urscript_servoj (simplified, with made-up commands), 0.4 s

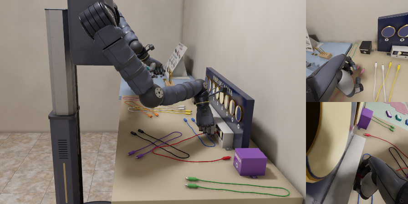R joints 33 3 -50 69 4 -98 145, 553 -76 13, 29 24 -92, -10 -95 -28, 2, tips 14 35 105, 18 59 109, 6 45 62, -10 43 56, -22 42 51. L joints 25 100 -75 139 0 -49 136, 346 379 165, 22 -26 -94, -77 -64 0, 12, tips 17 -28 106, 18 -66 108, 6 -43 74, -10 -40 66, -21 -39 60. Torso joints 825. Base. Camera 186 -1346 558, 7 95 -30, 100 -7 2
right: servoj([0.5846, 0.0584, -0.8672, 1.2042, 0.0634, -1.7096, 2.5344])
right: rq_move(250)
right: set_thumb([0.014, 0.035, 0.105])
right: set_index([0.018, 0.059, 0.109])
right: set_middle([0.006, 0.045, 0.062])
right: set_ring([-0.010, 0.043, 0.056])
right: set_little([-0.022, 0.042, 0.051])
left: servoj([0.4350, 1.7457, -1.3064, 2.4211, -0.0021, -0.8600, 2.3683])
left: rq_move(224)
left: set_thumb([0.017, -0.028, 0.106])
left: set_index([0.018, -0.066, 0.108])
left: set_middle([0.006, -0.043, 0.074])
left: set_ring([-0.010, -0.040, 0.066])
left: set_little([-0.021, -0.039, 0.060])
set_torso([0.825])
set_base([0.000, 0.000, 0.0000])

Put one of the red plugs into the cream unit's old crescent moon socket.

right: servoj([0.5872, 0.0564, -0.8668, 1.1989, 0.0633, -1.7062, 2.5331])
right: rq_move(226)
right: set_thumb([0.017, 0.029, 0.106])
right: set_index([0.018, 0.066, 0.108])
right: set_middle([0.006, 0.044, 0.068])
right: set_ring([-0.010, 0.041, 0.062])
right: set_little([-0.022, 0.041, 0.054])
left: servoj([0.4349, 1.7464, -1.3069, 2.4219, -0.0031, -0.8601, 2.3693])
left: rq_move(223)
left: set_thumb([0.017, -0.027, 0.107])
set_base([0.000, 0.000, 0.0002])
